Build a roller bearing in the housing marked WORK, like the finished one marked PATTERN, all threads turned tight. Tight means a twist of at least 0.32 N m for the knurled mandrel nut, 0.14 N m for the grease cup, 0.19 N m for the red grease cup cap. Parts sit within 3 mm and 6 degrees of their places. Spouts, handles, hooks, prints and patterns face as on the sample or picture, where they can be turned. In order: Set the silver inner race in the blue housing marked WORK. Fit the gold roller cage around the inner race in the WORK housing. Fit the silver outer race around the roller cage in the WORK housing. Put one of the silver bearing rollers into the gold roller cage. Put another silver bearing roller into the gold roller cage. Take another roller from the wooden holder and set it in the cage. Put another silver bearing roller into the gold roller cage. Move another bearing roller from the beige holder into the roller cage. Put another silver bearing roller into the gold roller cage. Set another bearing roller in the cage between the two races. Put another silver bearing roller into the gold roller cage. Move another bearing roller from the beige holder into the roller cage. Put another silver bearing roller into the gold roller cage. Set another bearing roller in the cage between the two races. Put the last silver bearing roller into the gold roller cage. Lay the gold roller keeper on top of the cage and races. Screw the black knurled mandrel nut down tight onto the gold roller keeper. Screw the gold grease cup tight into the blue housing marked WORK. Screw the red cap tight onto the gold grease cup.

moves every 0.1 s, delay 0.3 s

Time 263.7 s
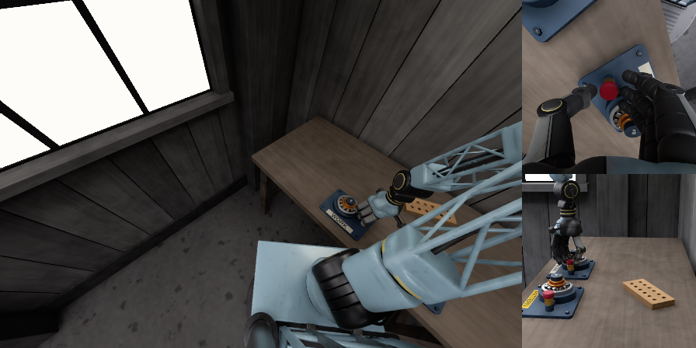C554 R626691329500600499402500478040t500467676i530530678m500530679r470530678e608516285

R499500500500467500500t500506500i500495500r500495500
R500500500500481500500t500505500i500495500m500494500r500495500
Rt500502500i500499500m500498500r500499500
R500500500501509500500t500510497i500495499m500494498r500496499
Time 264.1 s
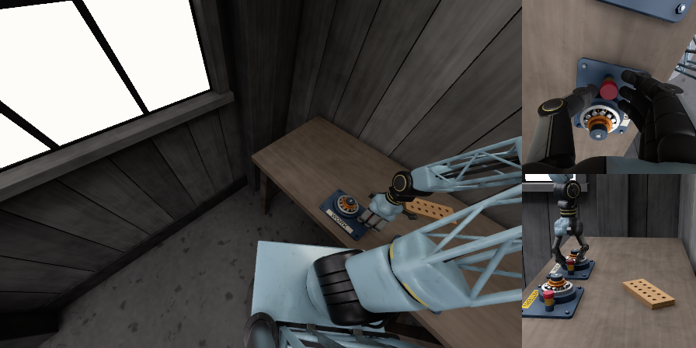C554 R626691329500600499440499420034t500470676i530527678m500527679r470528678e615518279

R500500500501522500500t500519493i500491497m500489496r500492497
R500500500500535500500t500522491i500489496m500487495r500490496
R499500500500547500500t500518493i500494498m500488496r500494498
R498500499500553500500t500516495i500497500m500485496r500497500
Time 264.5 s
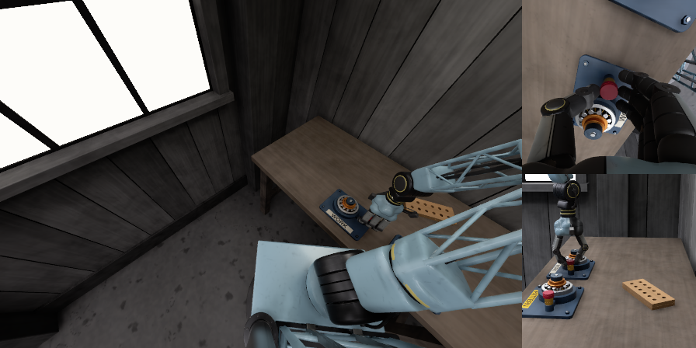C554 R626691329500600500441500419029t500473676i530523678m500525679r470524678e615518278

R498499498500555500500t500513496i500500501m500485496r500500501
R498499499500556500500t500512496m500487496r500501501
R498500499500557500500t500510497i500502501m500490498r500502501
R498500499500557500500t500506498i500504501m500492498r500504501
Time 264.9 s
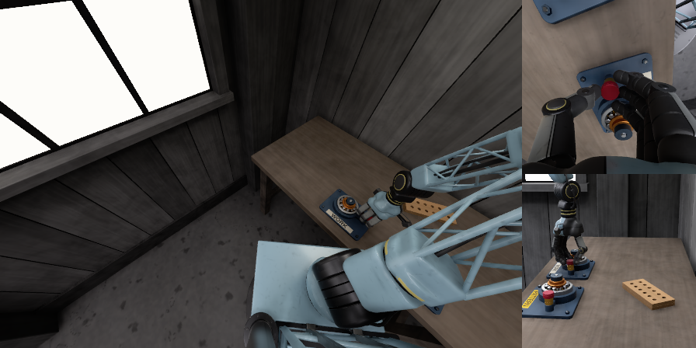C554 R626691329500600500406500465027t500476675i530515675m500526678r470516675e610517283

R498500499500557500500t500504499i500505501m500493498r500504501
R498500500500558500500t500502499i500505501m500494498r500505501
R498500500500558500500m500493498r500503501
R498500500500557500500t500506498i500501500m500492498r500501500
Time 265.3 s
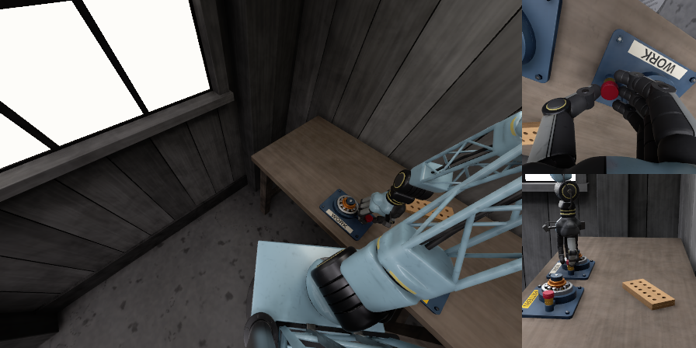C554 R626691329500600500417500555028t500475676i530517677m500526679r470519676e603515290

R499500500500557500500t500510497i500498500m500491498r500498500
R499500500500558500500t500514496i500495499m500489497r500495499
R499500500500558500500r500496499
R499500500500558500500t500511496m500488497
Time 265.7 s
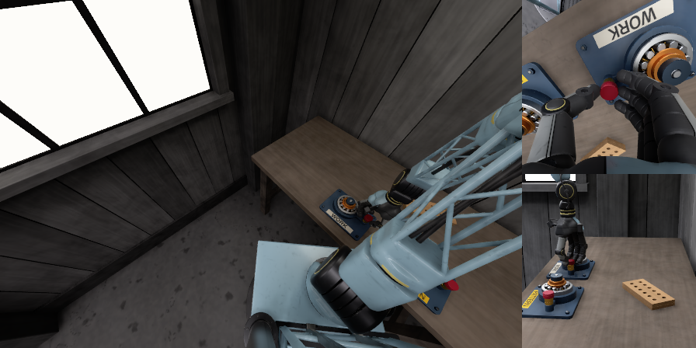C554 R626691329500600499486501599029t500474676i530521677m500525678r470522677e597514296

R499500501500557500500t500508497i500501500m500490497r500501500
R499500501500557500500t500504499i500503501m500492498r500503501
R500500501500557500500t500502499i500504501r500504501
R500500501500557500500t500501500m500493498
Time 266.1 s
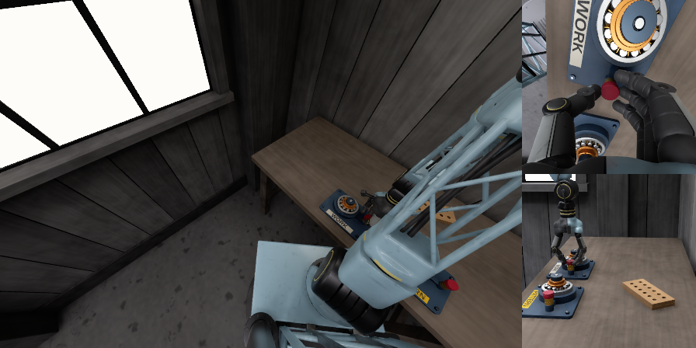C554 R626691329500600499558501582027t500476675i530517676m500526679r470518676e592514302

R500500500500557500500r500502501
R499500500500557499500t500504499m500491498
R499500500500556499500t500506498i500499500r500499500
R499500500500555500500
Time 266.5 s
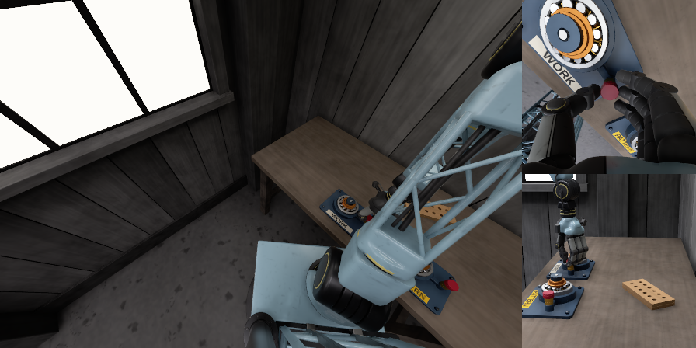C554 R626691329499600499600501499029t500474676i530520677m500526679r470522677e586515308

R500501500500554500500m500492498
R500501500500554500500t500504499
R499500500500553500500i500501500r500501500
R500500499500552500500t500503499m500493498
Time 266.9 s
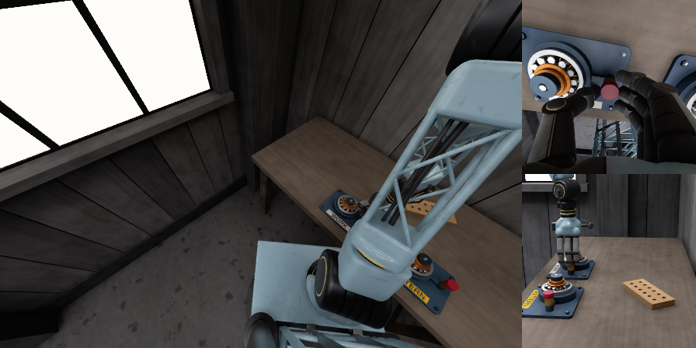C554 R626691329500600499566500425028t500474676i530520677m500526679r470521677e579517315

R500501499500552500500
R500501499500551500500i500501500
R499500500500550500500t500506499i500499500m500492498r500499500
R499500500499549500500t500508498m500491498r500498500
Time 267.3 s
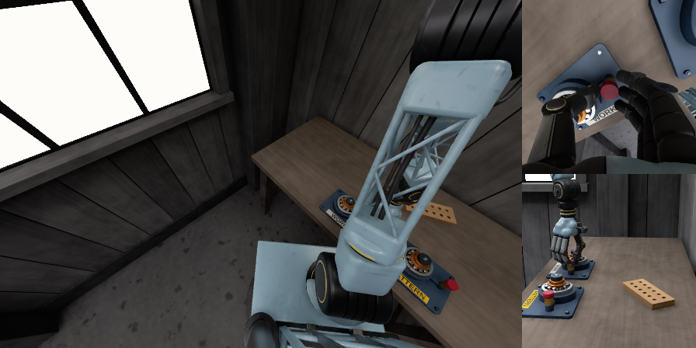C554 R626691329500600499492499400029t500474676i530520677m500526679r470522677e572519322

R500501500499549500500t500509497
R500501500500544500500t500505499m500496499r500499500
R499500499500535500500t500499500i500501500m500500499r500501500
R499500499500522500500i500502500m500501500r500502500
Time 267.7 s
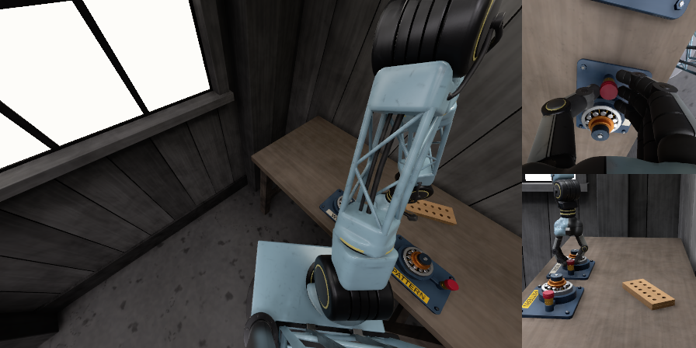C554 R626691329500600499426499433028t500473676i530520677m500525679r470521677e564524331

R499501500500510500500t500499500r500503500
R500501499t500499500i500502500m500501500r500503500
Ri500502500m500502500r500503500
Rt500495500i500506500m500505500r500505500
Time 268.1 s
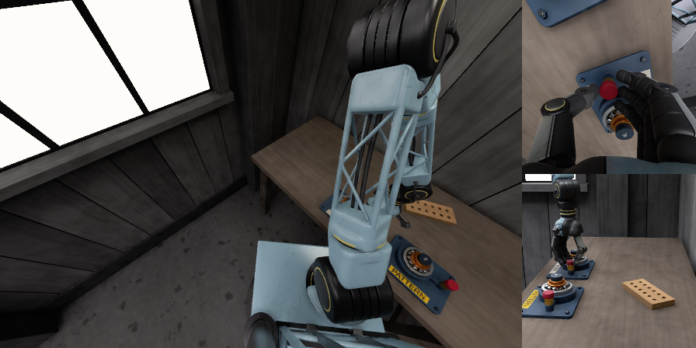C554 R626691329500600499404500471031t500472676i530521677m500526679r470522677e558528337

Rt500494499i500508500r500506500
Rm500503499
Rt500499500i500504501
Rt500501500
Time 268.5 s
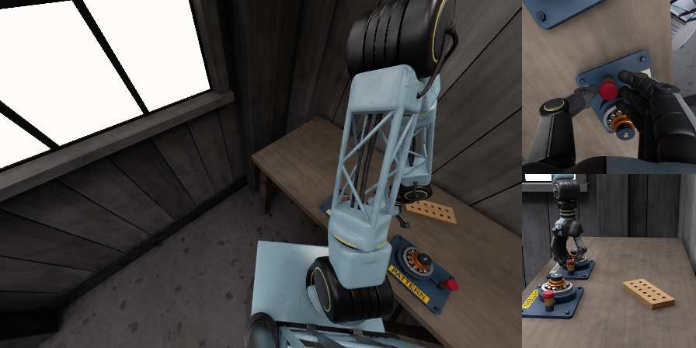C554 R626691329500600499404500472037t500469676i530524677m500529679r470526677e558528338

Rm500499500r500501501
R500500500500494500500
R500500500500484500500
R500499500500472500500
R500499500500461500500
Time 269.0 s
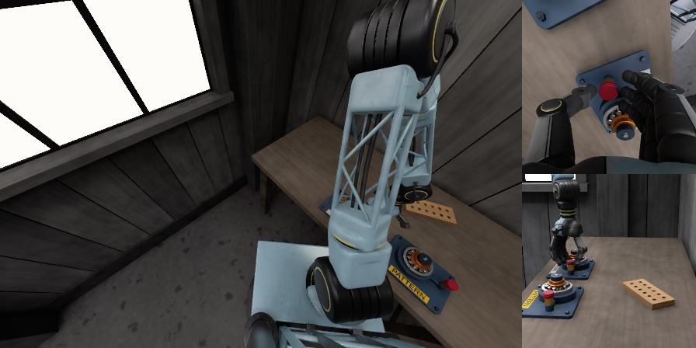C554 R626691329500600499404500472041t500467676i530530678m500531678r470530678e558529338

R500500500500454500500
R500500500500451500500
R500500500500450500500
R500499500500449500500
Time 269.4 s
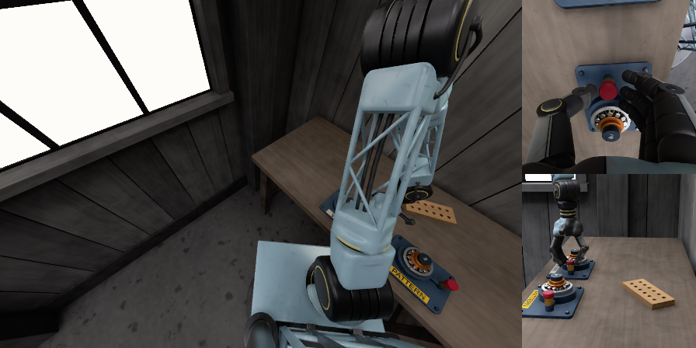C554 R626691329500600499422499437040t500467676i530530678m500530678r470531678e562525333

R500499500500449500500
R500500500500449500500
R500500500500448500500
R500500500500447500500
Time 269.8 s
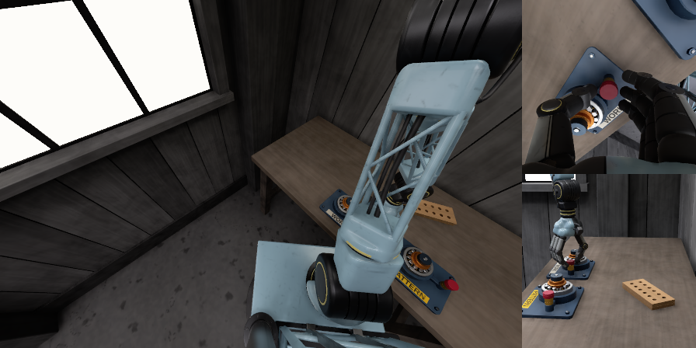C554 R626691329500600499486499401040t500467676i530530678m500530678r470530678e570520324

R499499500500447500500
R499500500500447500500
R500500500500446501500
R500500499500445501500
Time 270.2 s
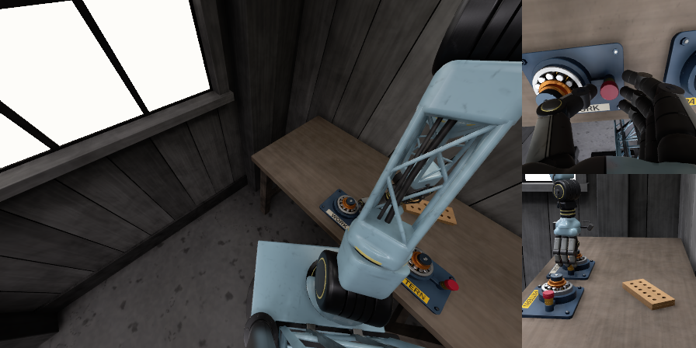C554 R626691329500600499560499420039t500467676i530530678m500530678r470530678e577517317

R501500499500444500500
R500499499500444500500
R500499500500445500500
R500500500500445500500
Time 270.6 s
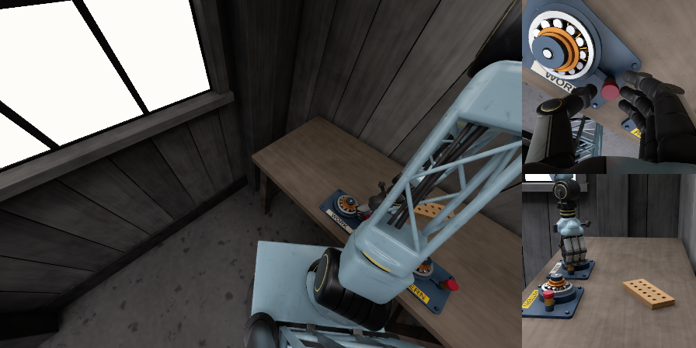C554 R626692329500600499599500489039t500467676i530530678m500530678r470530678e584515310

R500500500500445500500
R500500500500444500500
R501500499500444500500
R501500500499445500500
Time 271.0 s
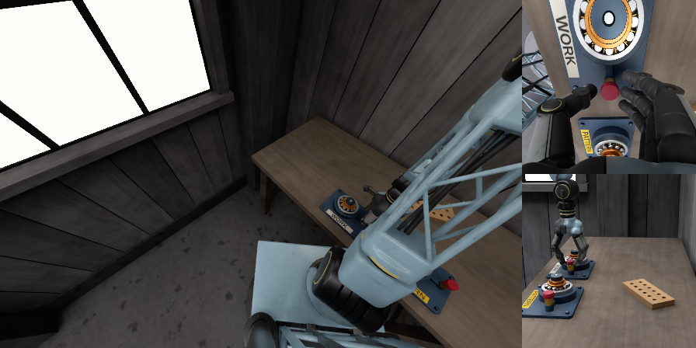C554 R626691329500600499574500567039t500467676i530530678m500530678r470530678e590515304

R500500500499445500500
R500500500500445501500
R500500500500445501500
R501500500500447500500
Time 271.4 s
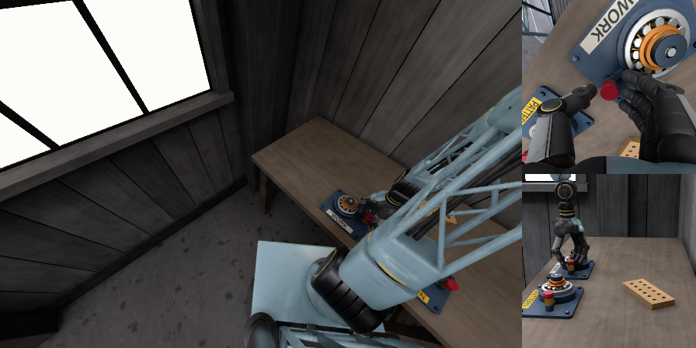C554 R626691329500600499500501600039t500467676i530530678m500530678r470530678e596514298

R500500500500449500500t500501500i500499500m500499500r500498500
R500500500500458500500t500505500i500495500m500495500r500495500
R500500500500469500500r500494500
R499500501500483500500t500505500i500495500m500495500r500494500
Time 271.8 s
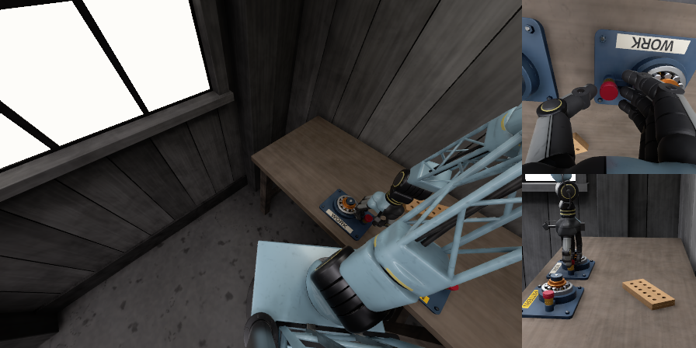C554 R626691329500600499426500568039t500467676i530530678m500530678r470530678e601515292

Rt500505500i500496500m500496500
R500500499500508500500t500508498i500496499m500496499r500496499
R500500500500520500500t500518493i500492497m500491497r500492497
R500500500500533500500t500523490i500490496m500487495r500489496
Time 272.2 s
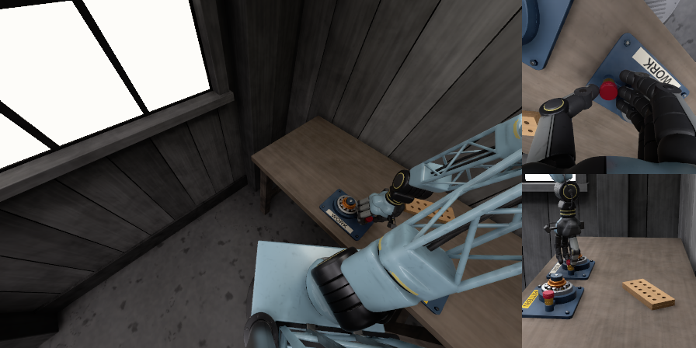C554 R626691329500600499403500526032t500471676i530525678m500526678r470525678e605515288

R499500500500544500500t500518492i500494497m500489496r500494497
R498500500500551500500t500517494i500496499m500486496r500496499
R498500501500555500500t500514495r500499500
R498499501500556500500t500513496i500500501m500486496r500500501
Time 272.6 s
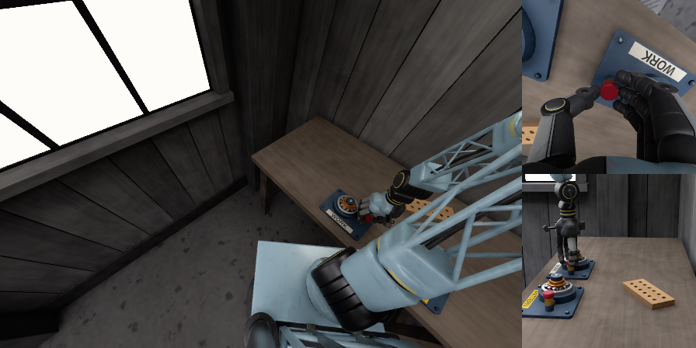C554 R626691329500600499414500550028t500475675i530518676m500526678r470517676e603515291

R499499501500557500500t500512497m500487497r500501501
R499500501500557500500t500511497i500501501
R499500501500557499500t500509498i500502501m500489498r500502501
R500500501500557499500t500507498i500503501m500491498r500503501
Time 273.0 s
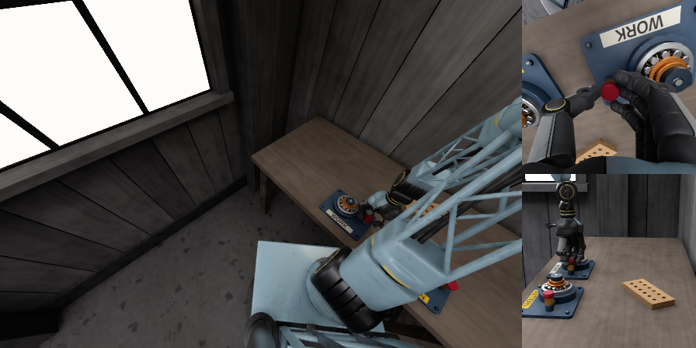C554 R626692329499600499475501597028t500476675i530514675m500527678r470514675e598515296

R500500501500556500500t500504499i500504501m500492498r500504501
R500500501500556500500t500502499i500504501m500493498r500504501
R500500501500556500500t500501499
R500501500500556500500i500502501r500502501
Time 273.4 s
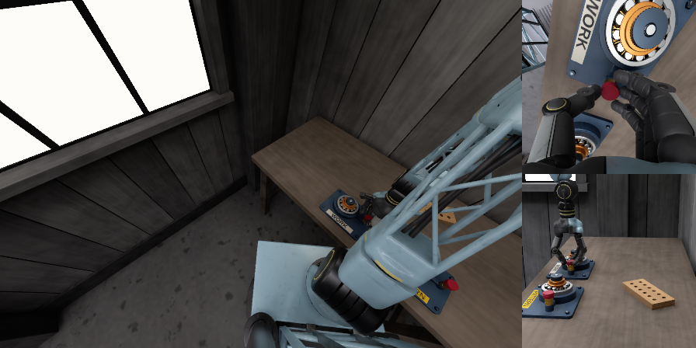C554 R626691329500600499556501583028t500475675i530516676m500527679r470516676e592514302

R500501500500555500500t500504499m500491498
R499500500500555500500t500508498i500498499m500490497r500499499
R499500500500556499500t500510497i500497499m500489497r500497499
R499500499500556500500
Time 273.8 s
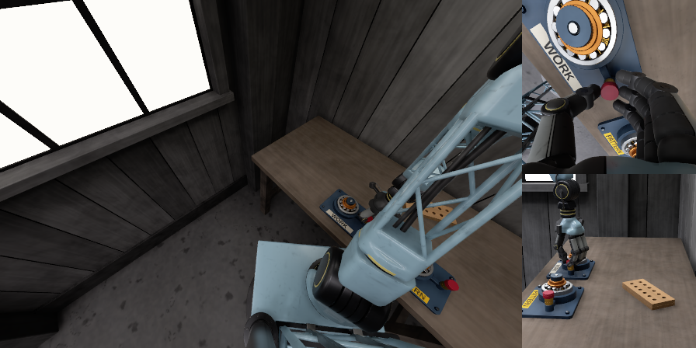C554 R626691329499600499599501513030t500474675i530520677m500527679r470519677e586515308

R500500499500555500500t500508498r500499500
R500500499500554500500t500506498m500491497
R499501499500554500500t500505499i500501501m500492498r500501501
R499501499499553500500t500504499i500502501r500502501
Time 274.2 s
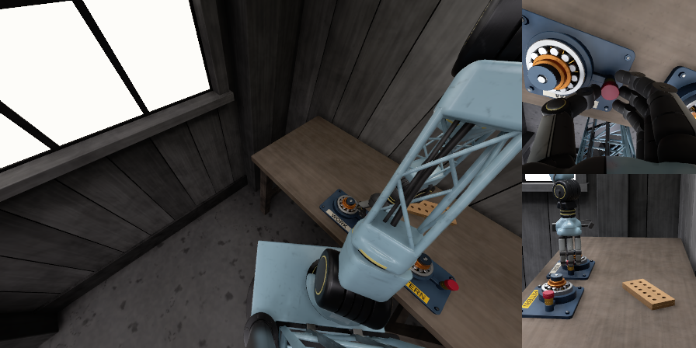C554 R626691329500600500576500435028t500475675i530518676m500527679r470518677e580517314

R499500499499551500500m500493498
R499501499500550500500t500504499
R499501499500550500500t500503499i500502500r500502500
R499501499499550500500
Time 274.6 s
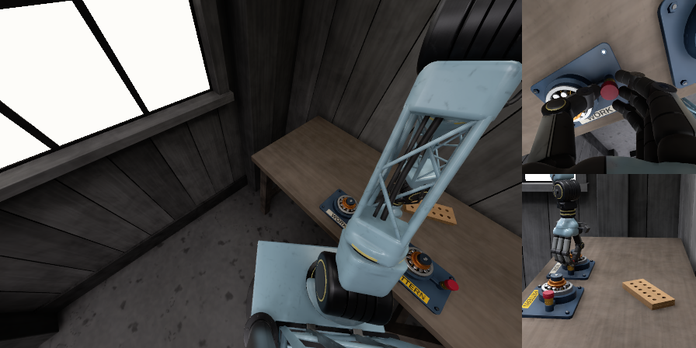C554 R626691329500600499506500400029t500474676i530518677m500526679r470518677e572519322

R499501500499549500500r500501500
R499501500500545500500t500503499m500496499
R500501499500536500500t500501500i500499500m500499500r500499500
R500501499500526500500t500499500m500501500r500499500
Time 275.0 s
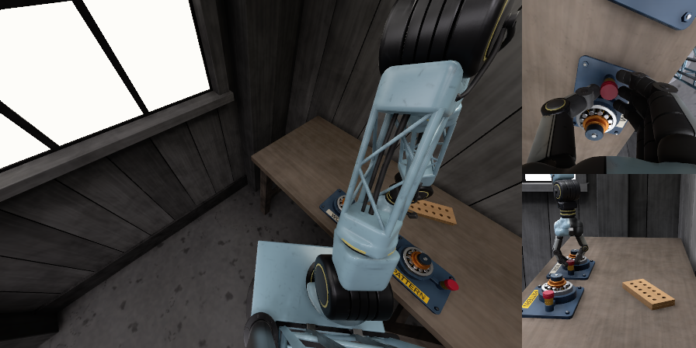C554 R626691329500600499436500424029t500473676i530520677m500526678r470520677e564524331

R500501499500513500500i500501500m500502500r500501500
Rt500499500m500502500
R500500499t500499500i500502500m500502500r500502500
Rt500496500i500504500m500504500r500504500
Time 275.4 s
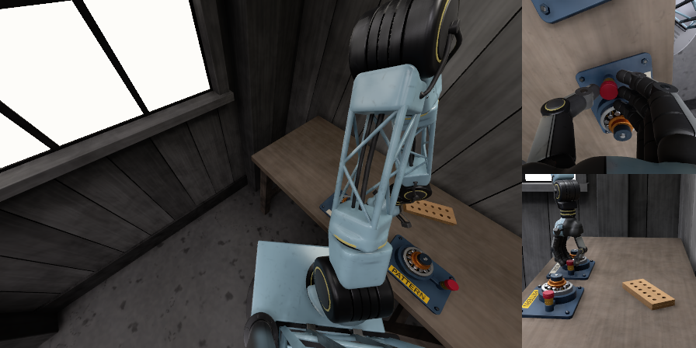C554 R626691329500600499405500469030t500472676i530520677m500526678r470520677e558528337

Rt500494500i500508501m500504500r500509501
Rt500495500m500502500
Rt500499500
Ri500503500
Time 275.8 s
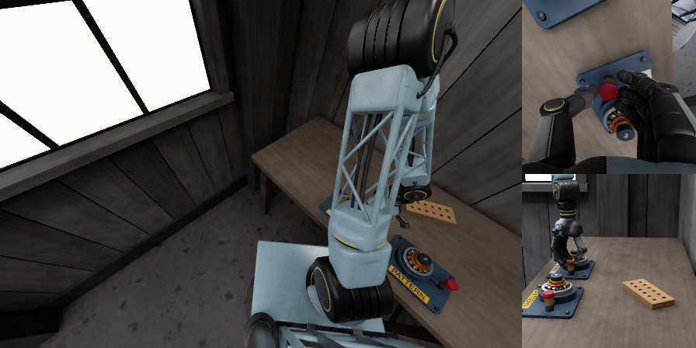C554 R626692329500600499404500472035t500470676i530522677m500528678r470522677e558529338

hold
R500500500500496500500
R500500500500486500500
R500500500500473500500r500501500
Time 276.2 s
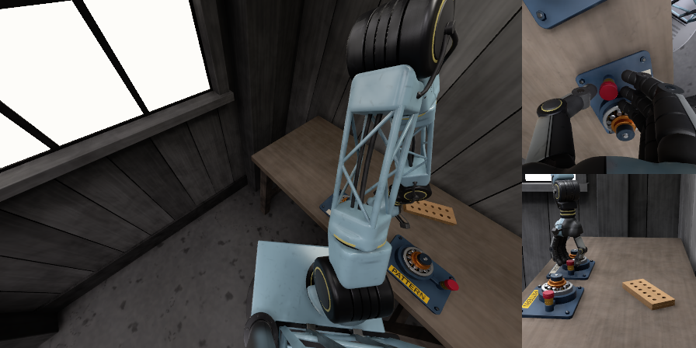C554 R626692329500600499404500472040t500467676i530529678m500531678r470529678e558529338

R500499500500461500500
R500499500500454500500
R500500500500451500500
R500500500500450500500
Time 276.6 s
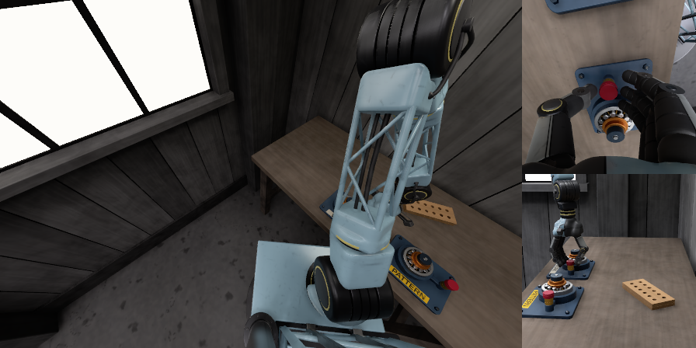C554 R626692329500600499416500446040t500467676i530530678m500531678r470530678e560527335

R500500500499449500500
R499499500499448500500
R499500500500448501500
R500500500500448501500
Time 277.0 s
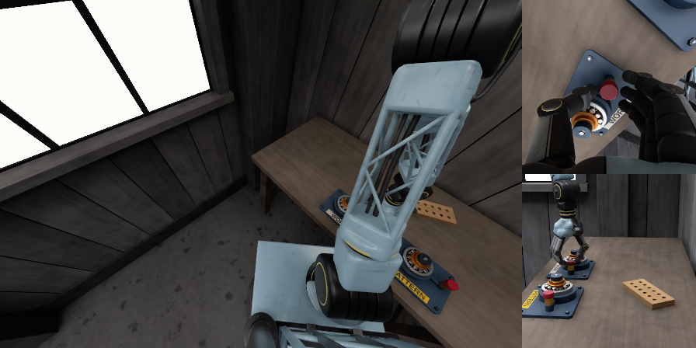C554 R626692329500600499475499403040t500467676i530530678m500531678r470530678e568522327

R500500500500447500500
R500499500500446500500
R500499499500446500500
R500500500500446500500
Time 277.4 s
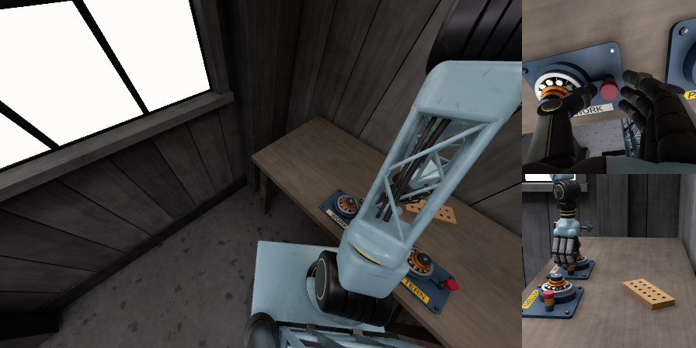C554 R626692329500600499551499414040t500467676i530530678m500531678r470530678e575518319

R500500500500448501500
R500500499500451501500
R500500499500461500500
R500500500500473500500t500503500i500498500m500498500r500498500
